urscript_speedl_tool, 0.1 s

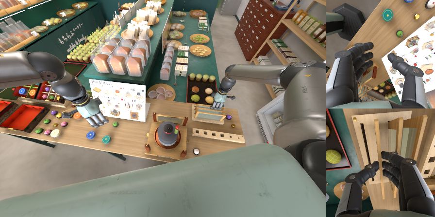R 395 696 481, 0 100 -8, -16 -8 -98, 0, tips 0 -10 144, 23 8 146, 0 8 146, -23 8 146. L -321 495 265, 1 100 -1, -52 1 86, 31, tips 0 25 145, 23 -24 146, 0 -24 146, -23 -23 146. Base. Camera 803, 0 83 55, 100 0 0

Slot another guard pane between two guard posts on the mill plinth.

speedl(in_tool([0.004, 0.005, -0.125, 0.00, 0.00, 0.00]), a=5) # right
rq_move(255) # right
set_thumb([0.000, 0.000, 0.000]) # right
set_index([0.000, 0.000, 0.000]) # right
set_middle([0.000, 0.000, 0.000]) # right
set_ring([0.000, 0.000, 0.000]) # right
speedl(in_tool([0.000, 0.000, 0.000, 0.00, 0.00, 0.00]), a=5) # left
rq_move(191) # left
set_thumb([0.000, 0.000, 0.000]) # left
set_index([0.000, 0.000, 0.000]) # left
set_middle([0.000, 0.000, 0.000]) # left
set_ring([0.000, 0.000, 0.000]) # left
set_base([0.000, 0.000, 0.00])
